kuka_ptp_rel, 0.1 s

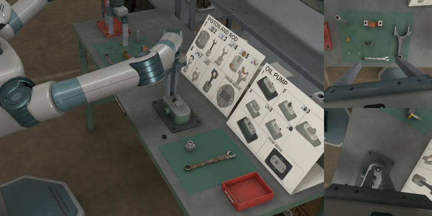R joints 114 30 -118 84 -68 78 129, 685 -214 876, 0 0 -100, 99 12 0, 24. L joints 104 33 -88 86 101 -100 54, 660 196 953, 0 0 -100, 0 -100 0, 128. Torso joints 543. Base. Camera -193 -1442 1958, 45 65 -61, 84 -55 2

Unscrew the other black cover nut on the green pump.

R: GRIP(0.2)
